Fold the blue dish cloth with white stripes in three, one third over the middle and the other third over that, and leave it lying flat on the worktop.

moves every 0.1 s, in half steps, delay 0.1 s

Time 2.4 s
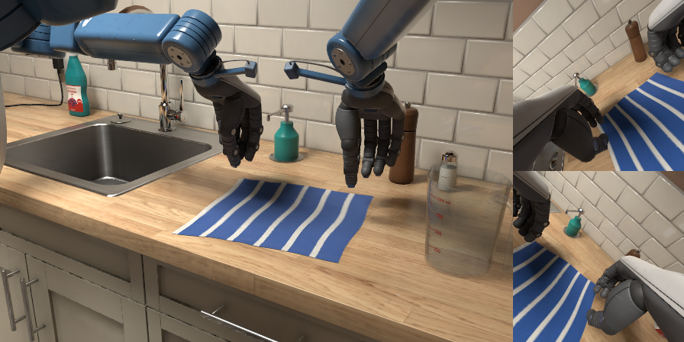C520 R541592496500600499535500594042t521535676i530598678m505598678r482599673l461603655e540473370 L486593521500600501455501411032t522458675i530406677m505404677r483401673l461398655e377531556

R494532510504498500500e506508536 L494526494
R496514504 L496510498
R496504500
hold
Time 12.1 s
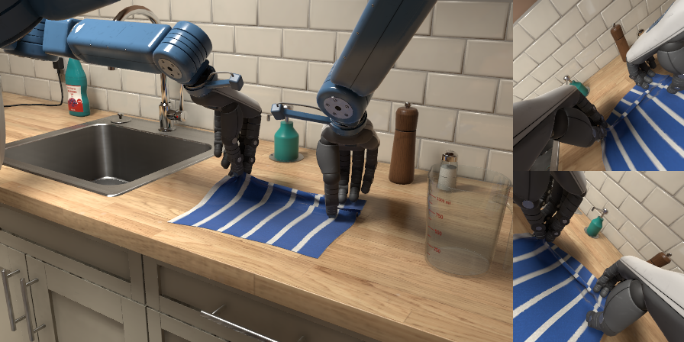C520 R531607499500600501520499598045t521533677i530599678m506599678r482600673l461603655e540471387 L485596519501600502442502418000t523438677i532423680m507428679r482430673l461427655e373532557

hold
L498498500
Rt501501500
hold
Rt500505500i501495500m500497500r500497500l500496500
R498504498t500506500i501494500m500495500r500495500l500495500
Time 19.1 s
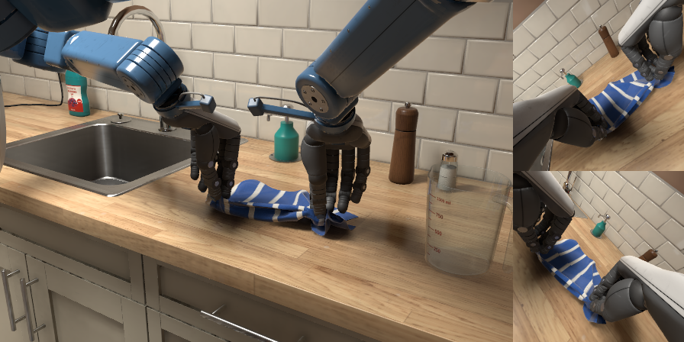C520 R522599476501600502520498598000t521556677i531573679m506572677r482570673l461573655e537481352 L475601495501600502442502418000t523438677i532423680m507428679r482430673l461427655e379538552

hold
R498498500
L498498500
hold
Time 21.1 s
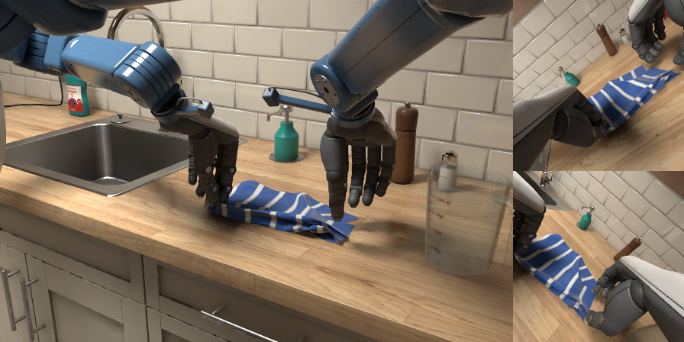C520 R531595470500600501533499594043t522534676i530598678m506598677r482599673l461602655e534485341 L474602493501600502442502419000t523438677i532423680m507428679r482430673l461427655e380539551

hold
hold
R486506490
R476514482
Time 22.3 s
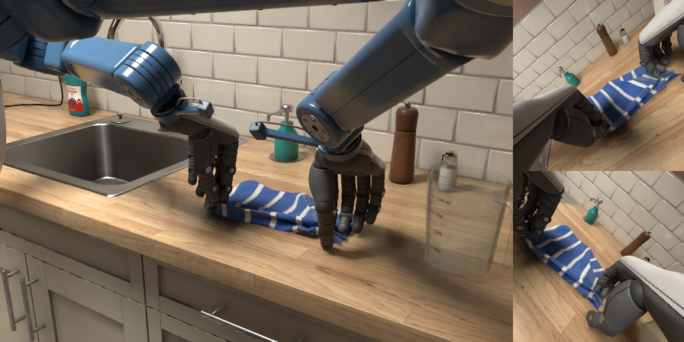C520 R527607466500600501533499594043t521534676i530598678m506598677r482599673l461602655e535491341 L474602493501600502442502419000t523438677i532423680m507428679r482430673l461427655e380539551

R500502498t501501501
hold
Rt500502500i500498500r500498500l500498500
Rt500505500i500495500m500496501r500495500l500495500
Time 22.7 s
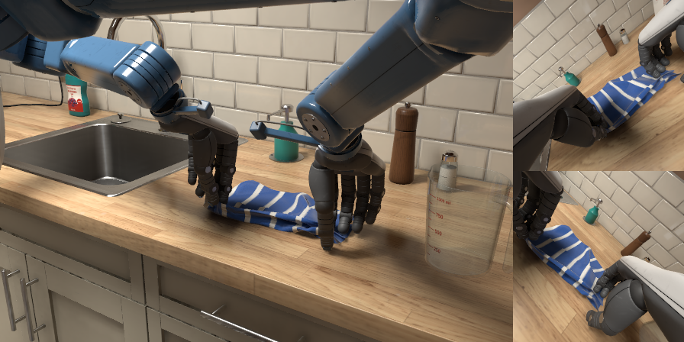C520 R527607466500600501533499594043t521534677i530598678m506598677r482599673l461602655e535490342 L474602493501600502442502419000t523438677i532423680m507428679r482430673l461427655e380539551

R500502500t500506500
R500502502i500495500m500496500r500495500l500495500
R502502504t500507500i500495500m500494500r500495500l500495500
R502502502504502498500t501508499i500495500r500495500l500494500
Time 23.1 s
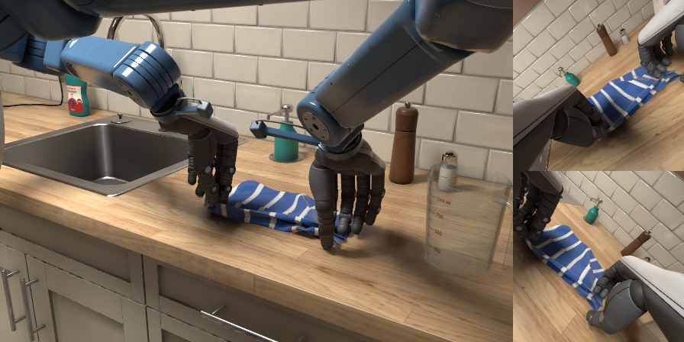C520 R527606466500600501533499594038t521535677i530594678m506595678r482595673l460597655e535490342 L474602493501600502442502419000t523438677i532423680m507428679r482430673l461427655e380539551

R502502502t500508499i500495500m500495500r500495500l501494500
Rt500508499i500495500m500494500r500495500l501494500
R500502500i500495500r500495500l500494500
R500502502504500498500t500507500i500495500m500495500r500495500l500495500
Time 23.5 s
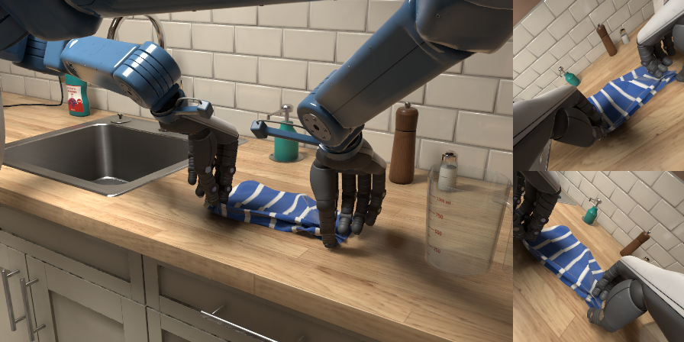C520 R527606467500600501533499594026t521540677i530587678m506588678r482588673l461589655e536490343 L474602493501600502442502419000t523438677i532423680m507428679r482430673l461427655e380539551

Rt500507500i500495500m500494500r500495500l500495500
R500504500504500498500t501508500i500494500r500495500l500494500
R502504502t501510499i500494500m500494500r500495500l500494500
R502504502504500496500t501511499i500494500m500494500r500495500l500494500
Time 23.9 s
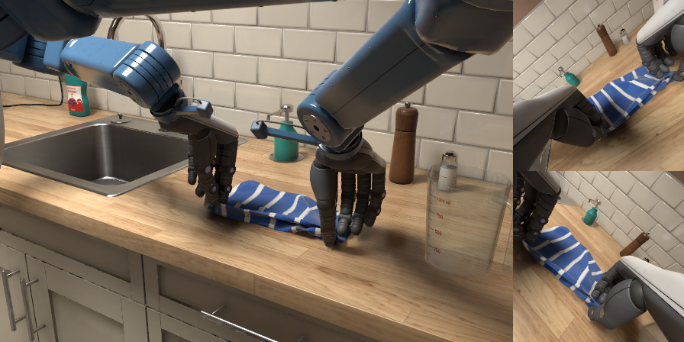C520 R527606468501600503533497594017t521543678i530581678m506581678r482581673l461582655e536491342 L474602493501600502442502419000t523438677i532423680m507428679r482430673l461427655e380539551

R502504502506500496500t500510499i500494500m500494500r500495500l500494500
Rt500509499i500494500m500494500r500495500l500494500
Rt500509499i500494499m500494499r500495500
Rt500508499r500495500
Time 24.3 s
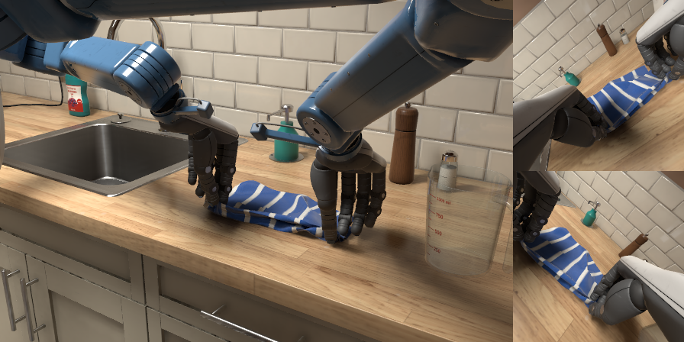C520 R528606469502600505533495594001t521551678i530574679m506574678r482575673l460575655e535492341 L474602493501600502442502419000t523438677i532423680m507428679r482430673l461427655e380539551

Rt500509499
Rt501513496i499493498m500497499
Rt503528490i498485495m501493497
Rt505541482i497477491m501489495
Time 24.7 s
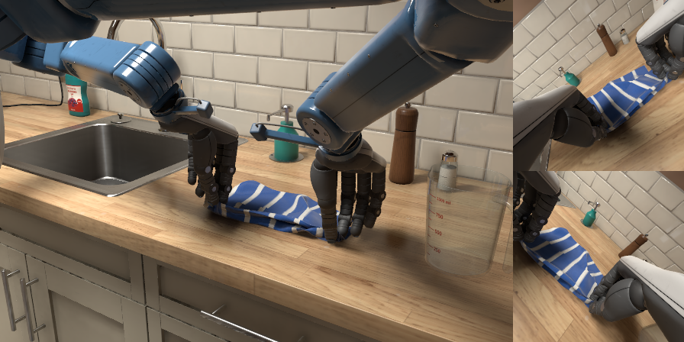C520 R528606469502600505533495594000t521553678i530573679m506571678r482570673l461572655e535492341 L474602493501600502442502419000t523438677i532423680m507428679r482430673l461427655e380539551

Rt505545480i497476489m501488494
R498504498i495477490
R498496500498500500500i491481491 L498492502500498500500
R502486504494500502500 L500482504500494500500
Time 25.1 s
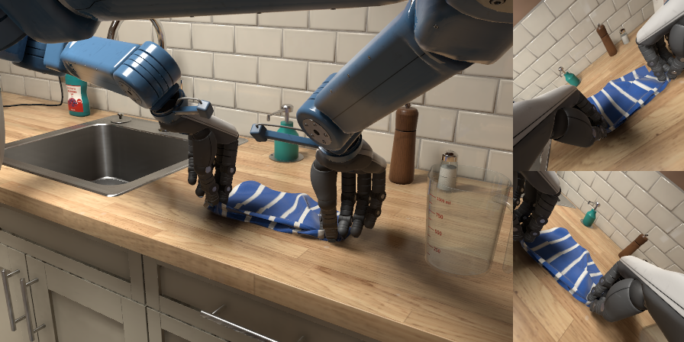C520 R528606469502600505533495594000t520556677i535570678m505570678r482570673l461572655e535492341 L474602493501600502442502419000t523438677i532423680m507428679r482430673l461427655e380539551

R504470508494500502500i496478490 L502476508500490500500
R506454512i500477490 L502472510500488500500
R506444516 L500472508500488500500
R506442518 L498476506500490500500e512488496
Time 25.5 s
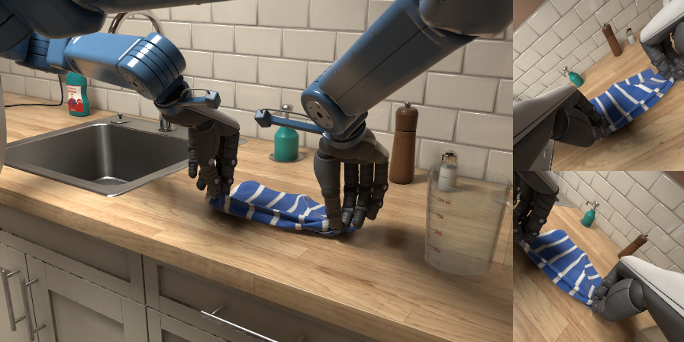C520 R529603470500600502533498594000t516556677i527572678m504573680r482570673l461572655e536487344 L475599494501600501446502416000t523438677i532423680m507428679r482430673l461427655e381538551

R504458512 L498484504500492500500
R502482504
hold
hold
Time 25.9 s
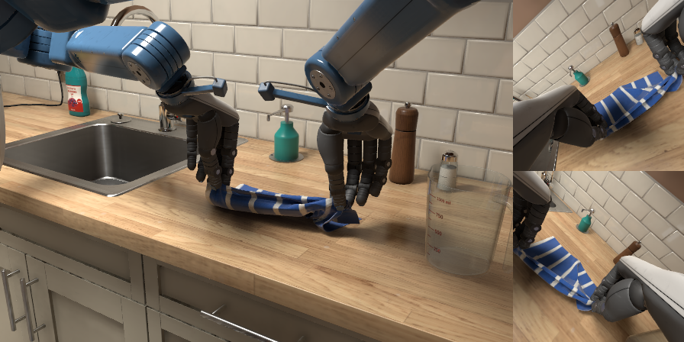C520 R530593473501600502533498594000t516556677i528573679m505574680r482570673l461572655e535481345 L475594496501600501452501412000t523438677i532423680m507428679r482430673l461427655e382537550

hold
hold
hold
hold
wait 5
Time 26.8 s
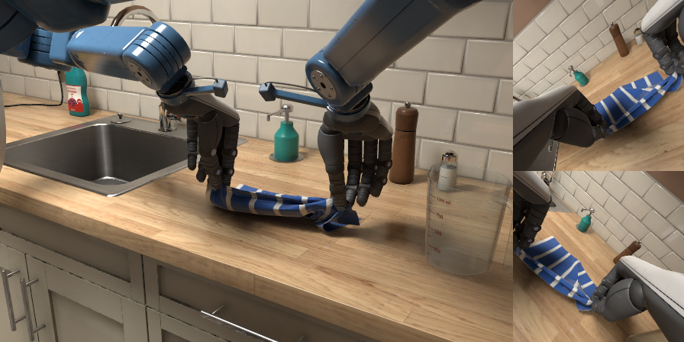C520 R530593473501600502533498594000t516556677i528573679m505574680r482570673l461572655e535481345 L475595496501600501452501412000t523438677i532424680m506428679r482430673l461427655e382536550

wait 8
R498494502 L498494502
R504476514 L504478516
R512454528 L510456532e500450516
R517434546 L517436548e500418524
R523422556 L521422558e496420522
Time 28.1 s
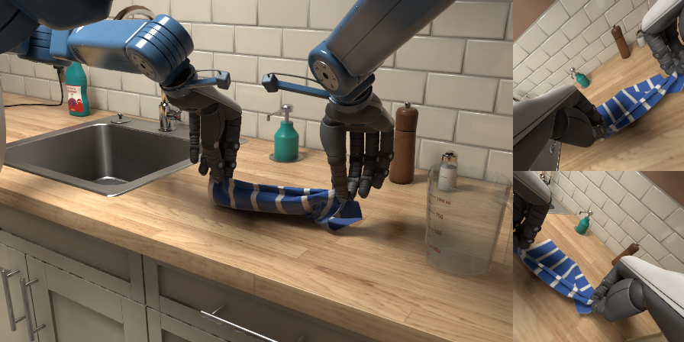C520 R532589476501600502533498594000t516556677i528573679m505574680r482570673l461572655e535477348 L477590499501600501453502412000t523438677i532424680m506428679r482430673l461427655e382532552

R525416562e493418570 L523418564500498500500e490440518
R525418564e489424570 L523418566e488452514
R527422566e487430572 L525422566e490456514
R529422568e485438572 L525424568e490456512
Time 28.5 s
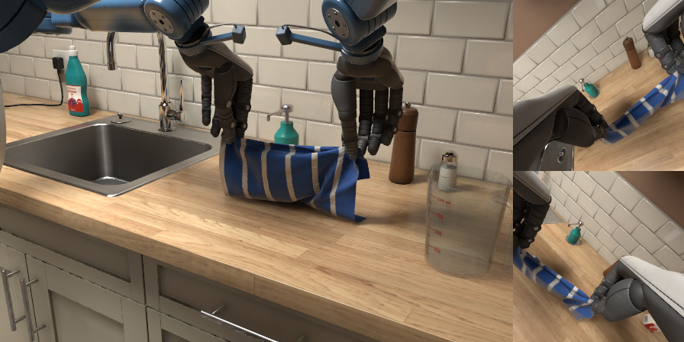C520 R537573489500600501533499594000t516556677i528573679m505574680r482570673l461572655e534460361 L483574512500600501453501412000t523438677i532424680m506428679r482430673l461427655e380517556

R529424570e487448572 L527426572500498498500e492458508
R527430570e491462570 L527430572e494462506
R525440564e495478562 L523440566502498498500e496468504
R521452554 L521452558e498478502
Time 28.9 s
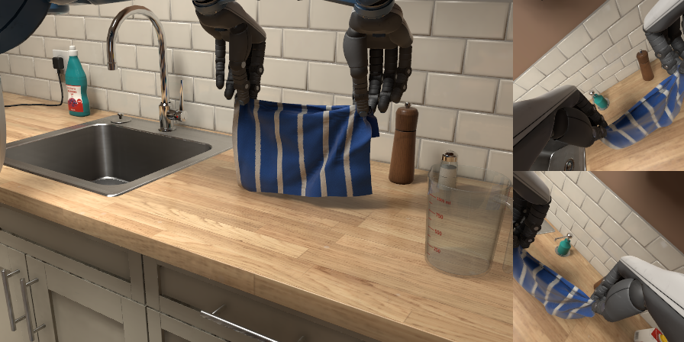C520 R544557505500600501533499594000t516556677i528573679m505574680r482570673l461572655e530448374 L489559528500600501454501411000t523438677i532424680m506428679r482430673l461427655e378508559

R518466542e502500530 L515466544e500484500
R512474530e502502534 L510476530
R506488512 L504486514
L498492506
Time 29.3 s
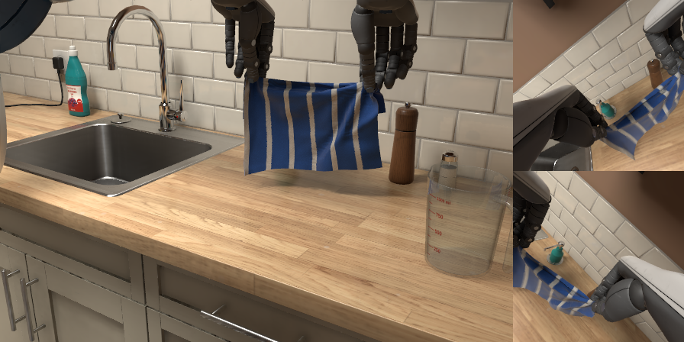C520 R548550515500600501533499594000t516556677i528573679m505574680r482570673l461572655e530446382 L493551538500600501454501411000t523438677i532424680m506428679r482430673l461427655e377503559

R496498496
R496498498500500500500
hold
hold
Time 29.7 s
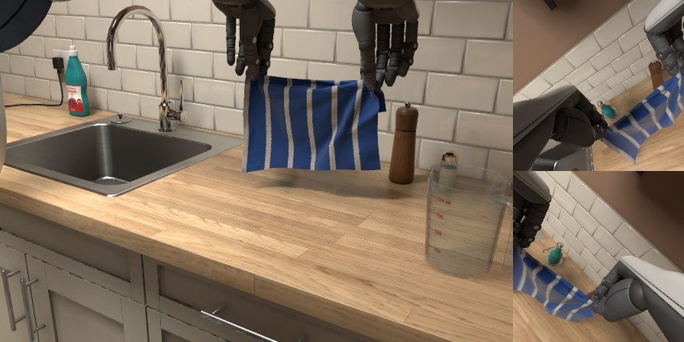C520 R548549515500600502533498594000t516556677i528573679m505574680r482570673l461572655e530446382 L494550539501600502454502411000t523438677i532424680m506428679r482430673l461427655e377503559

hold
L496498498
R496496498
hold
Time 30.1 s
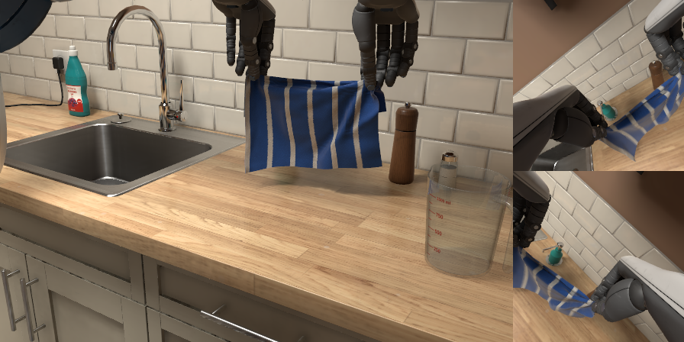C520 R549550515500600501533498594000t516556677i528573679m505574680r482570673l461572655e530446382 L494551539501600502454502411000t523438677i532424680m506428679r482430673l461427655e377503559

hold
hold
hold
hold
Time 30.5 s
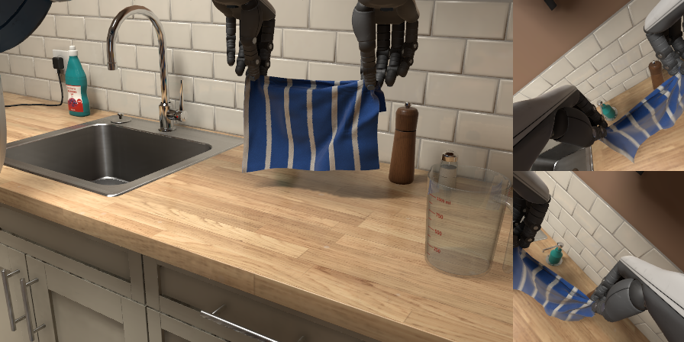C520 R548549515500600502533498594000t516556677i528573679m505574680r482570673l461572655e530446382 L494551538501600502454502411000t523438677i532424680m506428679r482430673l461427655e377503559

hold
hold
hold
hold
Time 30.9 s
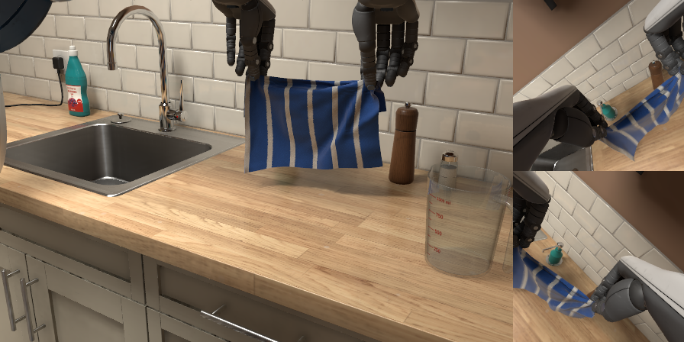C520 R549549515500600501533498594000t516556677i528573679m505574680r482570673l461572655e530446382 L494551538501600502454502411000t523438677i532424680m506428679r482430673l461427655e377503559

hold
hold
hold
hold
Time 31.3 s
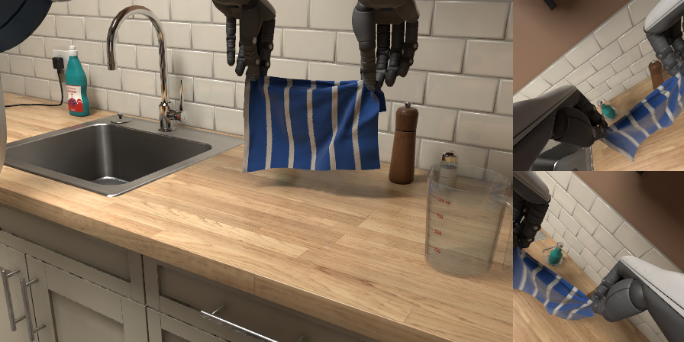C520 R549549515500600501533498594000t516556677i528573679m505574680r482570673l461572655e530446382 L494551538501600502454502411000t523438677i532424680m506428679r482430673l461427655e377503559

hold
hold
R502516510 L502508512
R506538524 L506518524
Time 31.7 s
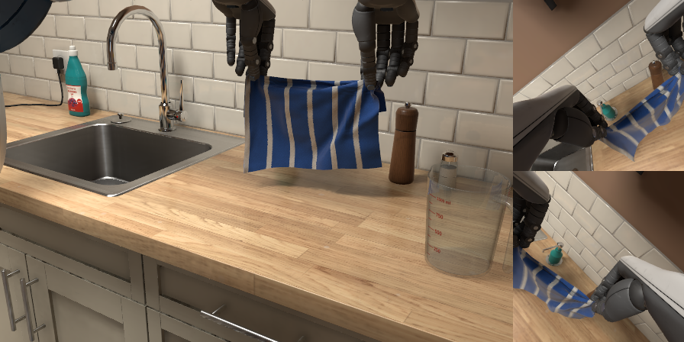C520 R549549515500600502533498594000t516556677i528573679m505574680r482570673l461572655e530446382 L494551538501600502454502411000t523438677i532424680m506428679r482430673l461427655e377503559

R508556530 L508530530
R508558524 L508538526
R496548500 L498536502
R486532472 L484528472
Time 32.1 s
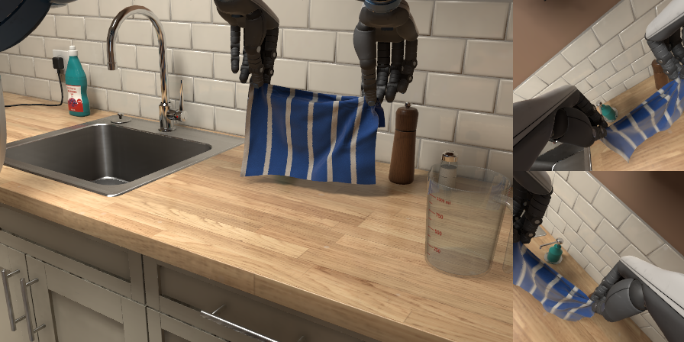C520 R550560521500600501533499594000t516556677i528573679m505574680r482570673l461572655e531449391 L496557544500600501454501411000t523438677i532424680m506428679r482430673l461427655e377506559

R473522442 L471524442e502518498
R463522422 L463526422e508520494
R461534412 L461534414e514526490
R461548412 L461548412e516534488
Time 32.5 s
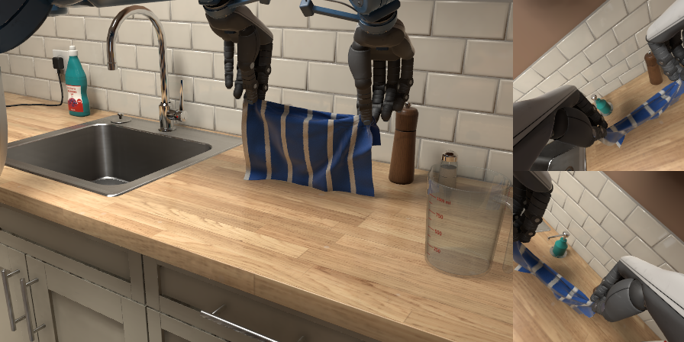C520 R546567511501600502533498594000t516556677i528573679m505574680r482570673l461572655e532450384 L492563534502600502454502411000t523438677i532424680m506428679r482430673l461427655e376510559

R463562418 L463564416e516544486
R465562426 L465568420e520546482
R467566428 L465572422e520548480
R467566428 L463574424e520552478
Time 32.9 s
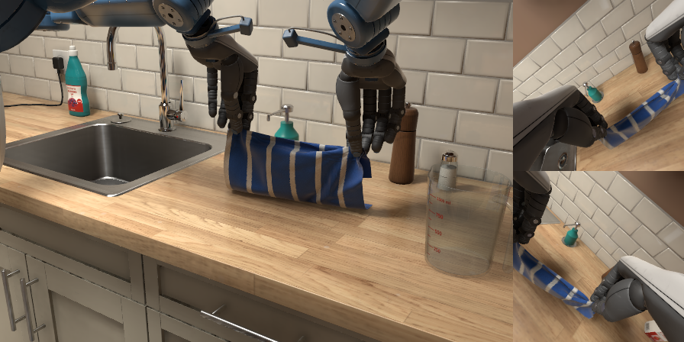C520 R539578493501600502533497594000t516556677i528573679m505574680r482570673l461572655e535461367 L484575515502600502455503411000t523438677i532424680m506428679r482430673l461427655e379518557

R469562434 L465574428e520552476
R471560440 L467572430e520550474
R475552450 L473562440498500502500e518542476
R478544458 L477554450
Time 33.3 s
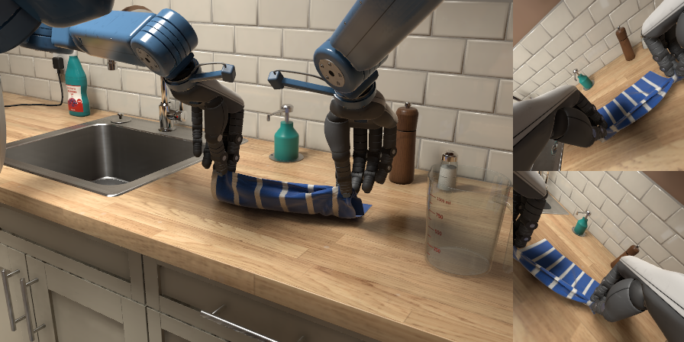C520 R533592479501600502533498594000t516556677i528573679m505574680r482570673l461572655e537477353 L477591500502600502454503411000t523438677i532424680m506428679r482430673l461427655e383529552

R484532468 L480542464
R488524478 L484530474
R492512490 L492514486
R496502496
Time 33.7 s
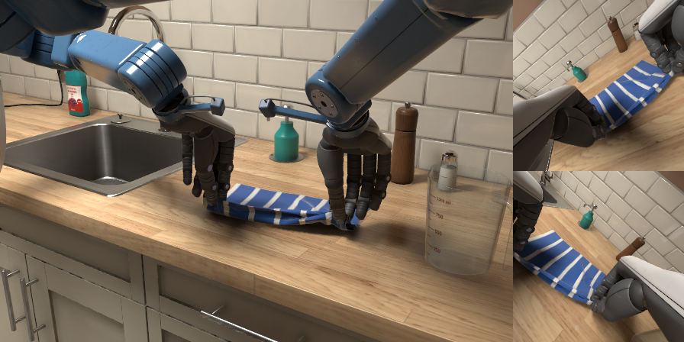C520 R530600472500600502533498594000t516556677i528573679m505574680r482570673l461572655e536485346 L473601491501600502455502411000t523438677i532424680m506428679r482430673l461427655e385536549

hold
hold
hold
hold
hold
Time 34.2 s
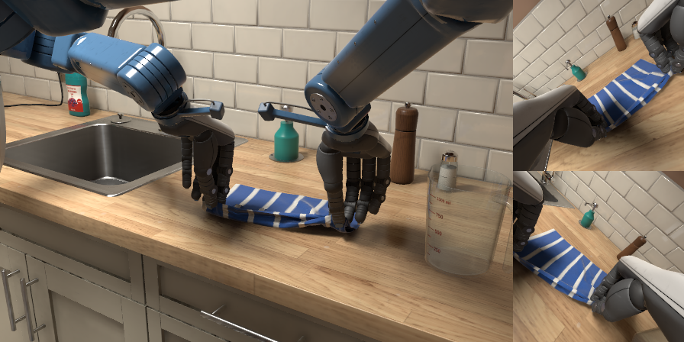C520 R530601472500600501533499594000t516556677i528573679m505574680r482570673l461572655e536485346 L473602491501600501454501411000t523438677i532424680m506428679r482430673l461427655e385537548

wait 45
R496498496t509540482i500477490m502486493r500501500l500501500 L494500496t504463482i495526489m500512494r500499500l500499500
R494500492t508523490i501490495m501497495r500508501l499508501 L492502492t502481490i497513494m499501497r499491501l499492501
R492504486t506497498i503511501m501512498r500517501l499516501 L492502488t499508498i495492499m499486500r499481501l499481501
R490504482t506482500i503514499m501516499r500524501l498522500 L492502486t498524501i493481499m500483500r500478500l499477500
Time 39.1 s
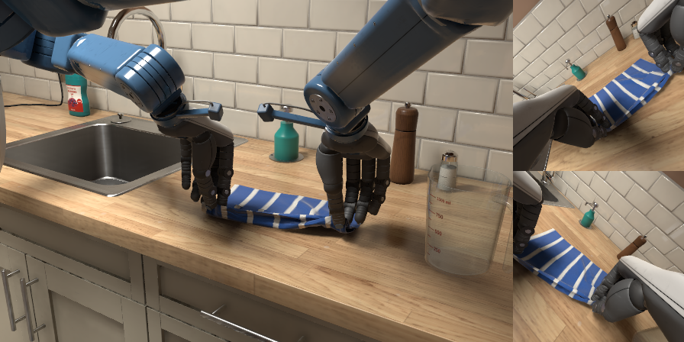C520 R529601471500600501533499594000t516557676i528574679m505576679r482575673l460577656e536485345 L473602490501600501454501411000t522437675i536425679m505428677r482425673l460422656e385537548

R488504478t505478501i501521499m501517499r500517500l501517499 L490500484t500528502i497480500m501478500l501489499
R486502476i500516499m501513500r500510499l501511499 L488498482i499485499m501486500r501491499l501491499
R488500476t500494500i500509500m500506500l502505499 L490498482t500506500i499495499m500493500
R488498476i500502500 L490496484i499500499r500498500e510496494
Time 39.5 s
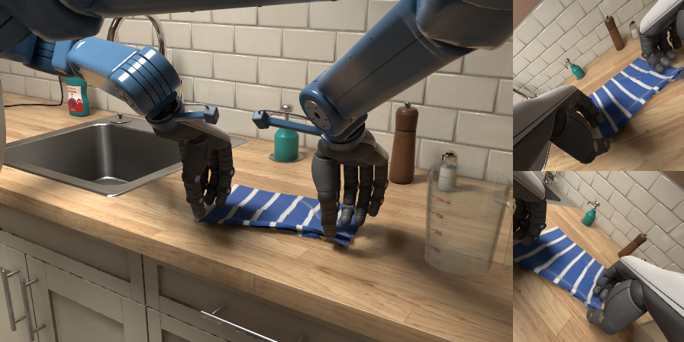C520 R527602466500600502533498594037t522537676i530595678m506595677r482595673l460598655e534490339 L471603486501600501454502411038t521463676i530404678m506404678r482406673l461404655e386539547

R488492478i500499500 L492490488e512484498
R490484484e488526472 L494482492e514470500
R494470494e492512484 L498470498e516450506
R500462504e500488500 L502462508e516434508
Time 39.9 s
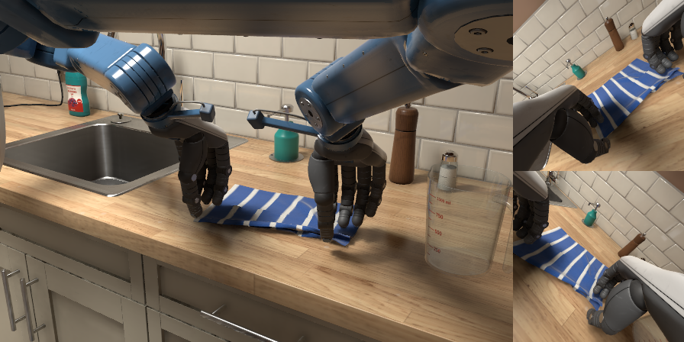C520 R526601463500600502533498594037t522537676i530595678m505596678r482596673l461599655e531498331 L470600484501600501455502411037t522463676i529404678m505405678r482404673l461401655e389536546

R508460520e514442534 L508462526e506426516
R514462532e523410562 L514466542e494440520
R517470548 L519474556e482466520
R523478562 L525482570500498500500e476482520
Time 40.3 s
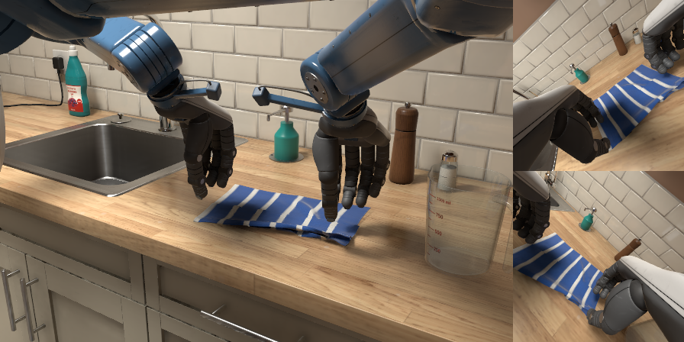C520 R528593468500600501533499594037t522537676i530595678m505596678r482596673l461599655e532490335 L473593490501600502454502411037t522463676i529405678m505405678r482404673l461401655e389522550

R527488572 L529492578e472486522
R529496576e519440612 L533498580e474486518
R531502574e515456608 L531506580e476494518
R531508572e513476600 L531512578
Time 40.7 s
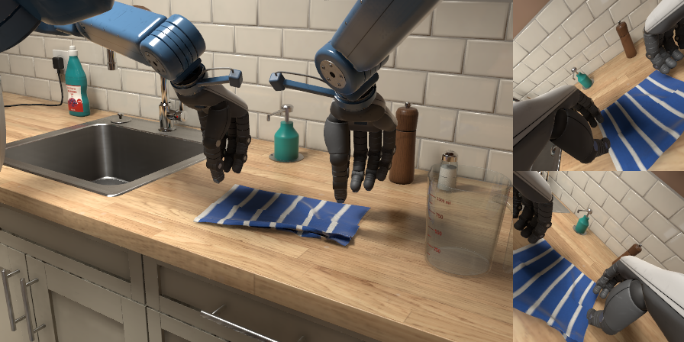C520 R534592484500600500533500595037t522537676i530595678m505596678r482596673l461599655e537473357 L480593507500600501455501411037t522463676i529405678m505405678r482404673l461401655e384518554

R527512566e511494588 L527516572e478524510
R523514556e509504574 L523516562
R517512544e507510556 L515516546
R514508530e506510540 L512510532
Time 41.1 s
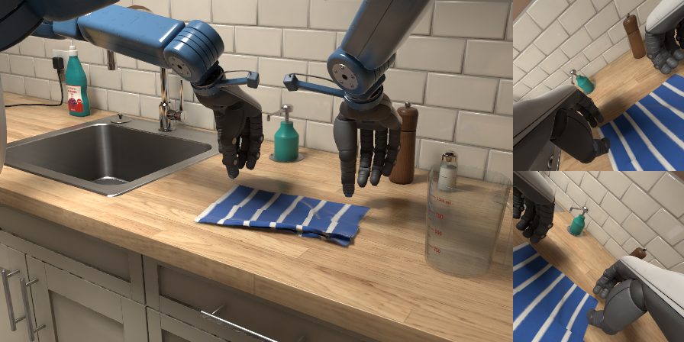C520 R540596498500600500533500595037t522537676i530595678m505596678r482596673l461599655e539469377 L486596522500600501455501411037t522463676i529405678m505405678r482404673l461401655e379520556

R508504514e504512524 L504508518
R504500504e504512510
R500498498502502498500e504512504 L498498500
R498496498e502504506
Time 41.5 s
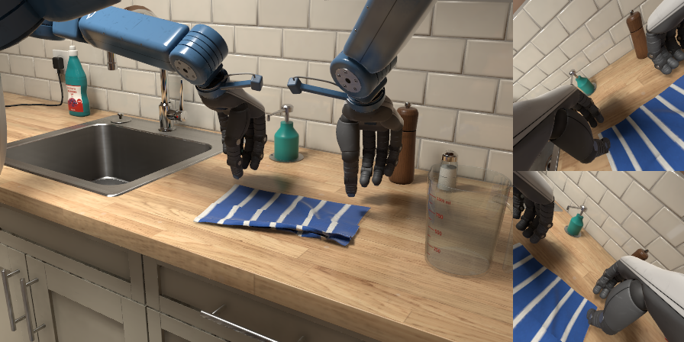C520 R542597501500600501533499594037t522537676i530595678m505596678r482596673l461599655e539470382 L488598525500600501455501411037t522463676i529405678m505405678r482404673l461401655e378521557

Re500500512
hold
hold
R496508498 L496510500
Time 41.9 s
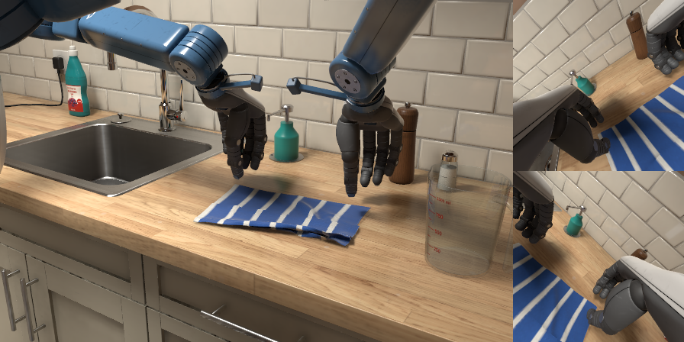C520 R542597501500600501533499594037t522537676i530595678m505596678r482596673l461599655e540470381 L488598525501600501455502411037t522463676i529405678m505405678r482404673l461401655e378521557

R494518496 L496522500500502500500
R492530496 L498530500
R494532498500502500500e506522522 L498530500500502500500
R496530498e504514526 L498528498500504498500
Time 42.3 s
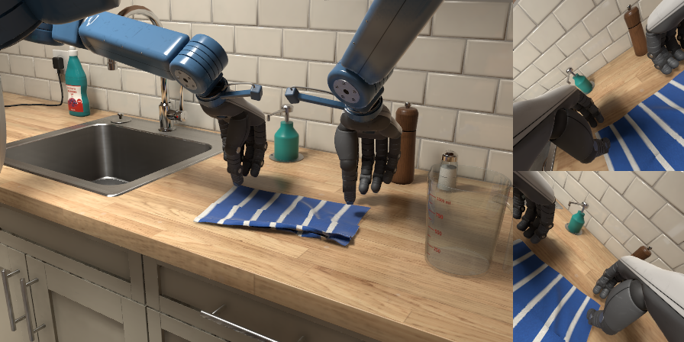C520 R541602501500600501534499594037t522537676i530595678m505596678r482596673l461599655e540473382 L488603526500600501454501411037t522463676i529405678m505405678r482404673l461401655e378523557

R496520500e504512520 L496524500
R496514498e504512514 L496516500
R496508498e502508514 L496508498
Re500502514 L496504498500500500500
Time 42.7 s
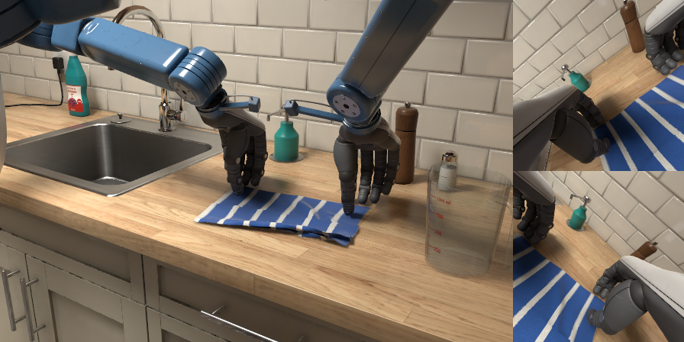C520 R541607501500600501534499594037t522537676i530595678m505596678r482596673l461599655e541476384 L488608526501600501453502412037t521463676i529405678m505405678r482404673l461401655e377526556

Rt500500501
Rt500500501
hold
Rt501501500m500498500r500498500l500499500 Lt500500501m500501500r500502500l500502500
